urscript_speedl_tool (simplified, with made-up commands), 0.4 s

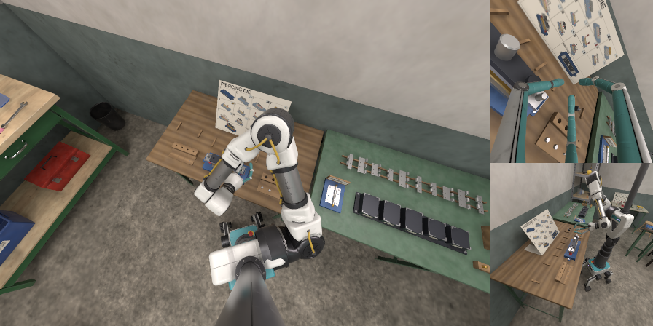R 11 773 324, 38 47 80, 88 -44 -16, 36, tips 0 -24 200, 21 12 200, -21 13 200. Base. Camera 939, 0 93 38, 100 0 0

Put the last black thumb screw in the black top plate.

speedl(in_tool([-0.091, 0.148, 0.130, 0.40, -0.54, -0.01]), a=5)
rq_move(203)
set_thumb([0.000, 0.000, 0.000])
set_index([0.000, 0.000, 0.000])
set_middle([0.000, 0.000, 0.000])
set_base([0.000, 0.000, 0.000])
